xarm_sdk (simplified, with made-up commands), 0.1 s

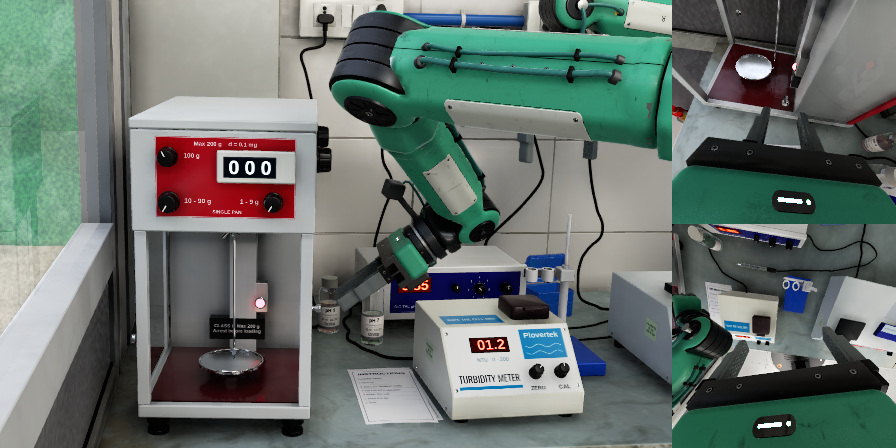R 616 38 335, 0 0 -100, 0 -100 0, 110. L 682 349 134, 34 72 -60, 90 -43 0, 41. Camera -404 935 498, 87 -45 -21, -46 -89 2
right.set_servo_cartesian([615.6, 38.1, 334.7, 179.9, 0.1, 0.0])
right.set_gripper_position(850)
left.set_servo_cartesian([681.7, 349.5, 134.0, -179.5, -52.9, 64.0])
left.set_gripper_position(313)

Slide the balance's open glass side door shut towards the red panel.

right.set_servo_cartesian([615.7, 38.1, 334.6, 180.0, 0.1, 0.0])
left.set_servo_cartesian([690.9, 367.8, 123.6, -179.4, -52.9, 63.9])
left.set_gripper_position(251)
